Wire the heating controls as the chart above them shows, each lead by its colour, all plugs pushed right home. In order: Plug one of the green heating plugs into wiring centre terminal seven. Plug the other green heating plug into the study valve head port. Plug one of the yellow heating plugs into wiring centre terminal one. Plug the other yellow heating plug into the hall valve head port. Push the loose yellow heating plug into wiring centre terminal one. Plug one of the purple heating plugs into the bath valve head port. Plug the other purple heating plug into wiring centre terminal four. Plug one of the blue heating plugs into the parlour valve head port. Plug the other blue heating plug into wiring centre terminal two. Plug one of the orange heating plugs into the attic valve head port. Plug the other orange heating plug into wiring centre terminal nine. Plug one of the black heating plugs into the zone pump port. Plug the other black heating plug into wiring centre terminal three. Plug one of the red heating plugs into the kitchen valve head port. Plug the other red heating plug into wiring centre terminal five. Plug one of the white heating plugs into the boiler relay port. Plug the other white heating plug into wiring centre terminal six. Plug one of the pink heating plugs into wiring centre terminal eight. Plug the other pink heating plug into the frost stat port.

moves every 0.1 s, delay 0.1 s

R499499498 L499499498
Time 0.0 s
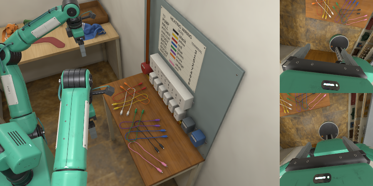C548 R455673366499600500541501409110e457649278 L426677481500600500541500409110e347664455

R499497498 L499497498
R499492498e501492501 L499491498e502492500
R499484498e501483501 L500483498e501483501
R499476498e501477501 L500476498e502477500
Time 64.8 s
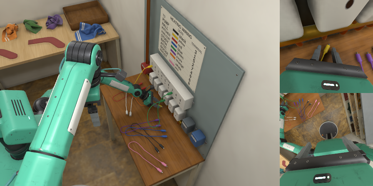C548 R466647362499600500516500401110e444622276 L534824510576565496494500400037e414738505

L501502498
hold
L500502498500500500463
hold
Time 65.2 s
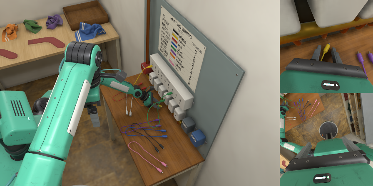C548 R466647362499600500516500401110e444623277 L534825510576565496494500400037e414740504

hold
hold
hold
hold
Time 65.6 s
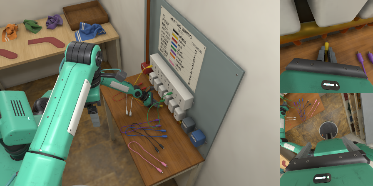C548 R466647362499600500516500401110e444623277 L534825510576565496494500400013e414740504

hold
hold
L493488495
L485476491501500501500
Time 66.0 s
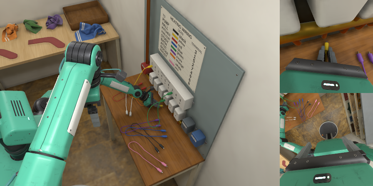C548 R466647362499600500516500401110e444623277 L534825510576565495494500400013e414740504

L480475491501499500500e494460510
L477486488e489478507
L478494487e480499505
L479497488500499500500
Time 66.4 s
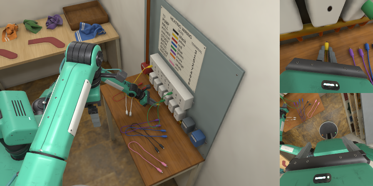C548 R466647361499600500516500401110e444623276 L526818506576565496494501400013e410728508

L480497489500499500500
L472496486500498500500
L461496480500498500500
L451496477500498500500
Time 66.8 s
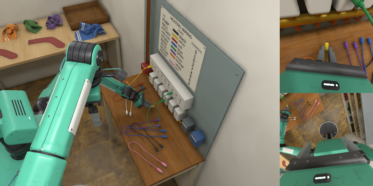C548 R466647362499600500516500401110e444623276 L513817500576566498497500400013e393731510

L449495476500498499500
L448497475500497499500
L448497475
L448494479500497500500
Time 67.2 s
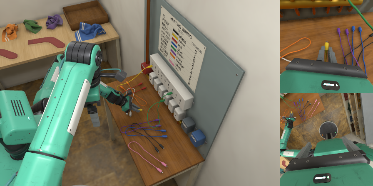C548 R466647362499600500516500401110e444623276 L492815490576565500500501400013e378725511

L447490485500494500500
L455483499500491499500
L468475519500488499500
L483470536499486500500
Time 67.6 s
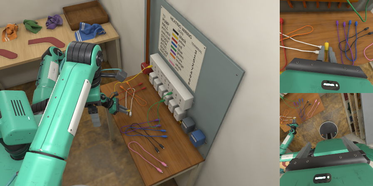C548 R466647362499600500516500401110e444623276 L474809490576565510512501401013e370709510

L493469544499486500500e487471495
L501470546500486500500
L506472545501487500500
L513475543501488500500
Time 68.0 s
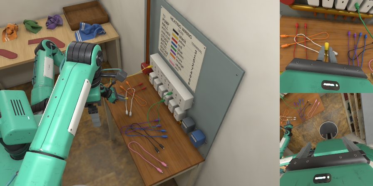C548 R466647362499600500516500401110e445622276 L474797509572565524532500405013e367698508

L521479540500491499500
L529485534500494499500
L535491529500496500500
L538495524
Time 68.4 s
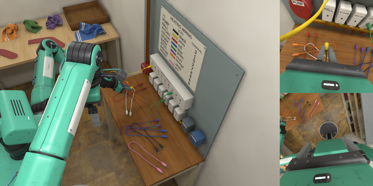C548 R466647362499600500516500401110e445622276 L485791524570565531541500409013e371702509

L540497520
L539498517
L536499515
L526498510
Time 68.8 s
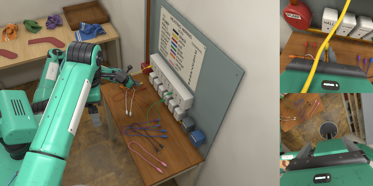C548 R466647362499600500516500401110e444622276 L502790533570565531541500409013e376722511

L512498503
hold
L499498499
hold
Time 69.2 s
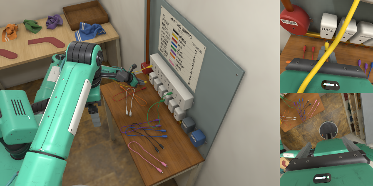C548 R466647362499600500516500401110e444622276 L505790534570564532541500409013e378726510

L499499499
hold
hold
L504498503502500497500
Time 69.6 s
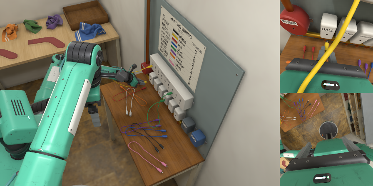C548 R466647362499600500516500401110e444622276 L505790534570564532541500409013e378727510

L510497507503500493500
L513498509504500492500
L513498509504500492500
L511498507
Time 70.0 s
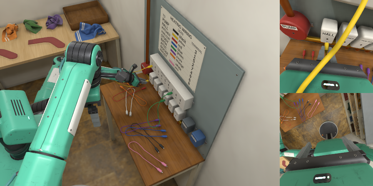C548 R466647362499600500516500401110e444622276 L510790537575557534541500409013e380731510

L509497504501499497500
L509497504
L512496506
L515497508
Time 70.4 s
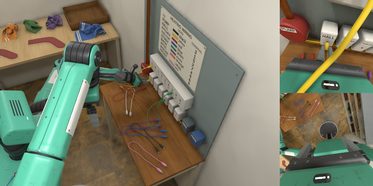C548 R465647361500600501516501401110e445622276 L512790539576555535542500409014e382736509

L517497508
L516498508503500495500
L513499507504500493500
L511498506503500494500
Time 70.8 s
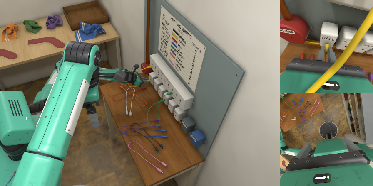C548 R465647361500600500516500401110e445622277 L513791539577553535542500409014e383738509

L511498506
hold
hold
hold
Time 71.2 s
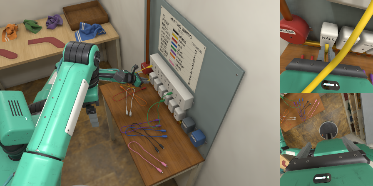C548 R465647361500600500516501401110e445622277 L513791539578551536541500409013e382739508

L512499506502500496500
L512499506502500495500
L512497506500500499500
L512495506498499503500
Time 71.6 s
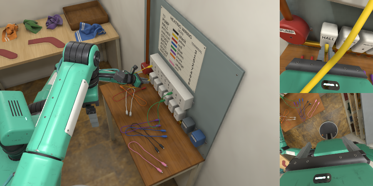C548 R465647361500600500516500401110e445622277 L513791539579550536541500409014e382739508

L512493505498499505500
L512492505498500504500
L512493506501500499500
L512496506503500493500
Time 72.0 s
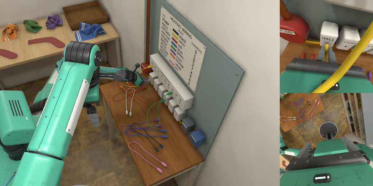C548 R465647362500600500516500401110e445622277 L513790539574559533541500409013e384736509

L512496506504500492500
hold
hold
hold
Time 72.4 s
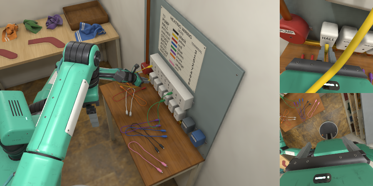C548 R465647361500600500516501401110e445622277 L514791539576555535541500409013e383737509

L508496503501500498500
L504497502500500499500
L501498500500500500500
L498499498500500501500
hold
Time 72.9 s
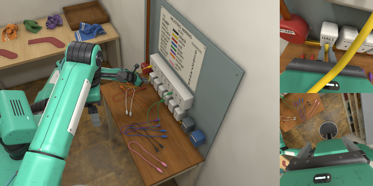C548 R466647362499600500516500401110e445622276 L514791539576555535541500409013e383736509

L499499497500500500500
hold
hold
hold
